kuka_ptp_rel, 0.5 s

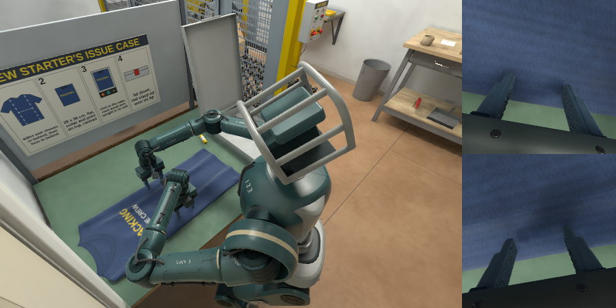R joints 86 12 -98 58 -89 81 -107, 576 -78 36, 0 0 -100, 45 89 0, 60. L joints 70 18 -82 105 72 -96 57, 382 12 37, 0 0 -100, -46 -89 0, 60. Torso joints 345. Base. Camera 51 479 907, 20 -68 -70, -95 -31 2

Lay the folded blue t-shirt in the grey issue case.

R: PTP_REL {A1 -0.88, A2 -0.25, A3 -0.29, A4 -0.58, A5 -0.40, A6 -0.84, A7 -0.23}
L: PTP_REL {A1 -0.66, A2 0.01, A3 -0.55, A4 -0.31, A5 -0.82, A6 0.68, A7 -0.20}
